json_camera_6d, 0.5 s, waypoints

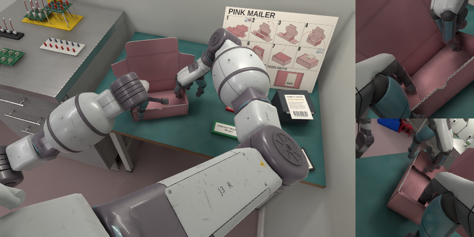R 46 -98 916, 2 51 86, -99 12 -4, 34, tips 21 20 154, 21 96 154, 9 54 92. L -138 -41 868, -11 57 81, 5 82 -57, 33, tips 22 -20 153, 22 -94 154, 9 -54 93. Base. Camera 740, 0 -58 -82
{"right": {"position": [0.046, -0.098, 0.916], "rotation": [0.125, 0.854, -0.505, -0.992, 0.119, -0.045], "gripper": 0.034, "thumb": [0.021, 0.020, 0.154], "index": [0.021, 0.096, 0.154], "middle": [0.009, 0.054, 0.092]}, "left": {"position": [-0.138, -0.041, 0.868], "rotation": [0.993, 0.021, 0.113, 0.047, 0.821, -0.568], "gripper": 0.033, "thumb": [0.022, -0.020, 0.153], "index": [0.022, -0.094, 0.154], "middle": [0.009, -0.054, 0.093]}, "base": [0.000, 0.000, 0.000]}

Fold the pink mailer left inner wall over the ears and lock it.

{"right": {"position": [0.048, -0.086, 0.931], "rotation": [0.121, 0.841, -0.527, -0.991, 0.129, -0.023], "gripper": 0.034, "thumb": [0.021, 0.020, 0.154], "index": [0.021, 0.095, 0.154], "middle": [0.008, 0.055, 0.098]}, "left": {"position": [-0.153, -0.041, 0.871], "rotation": [0.994, -0.057, 0.095, 0.104, 0.771, -0.628], "gripper": 0.035, "thumb": [0.022, -0.020, 0.153], "index": [0.021, -0.096, 0.155], "middle": [0.009, -0.054, 0.093]}, "base": [0.000, 0.000, 0.001]}
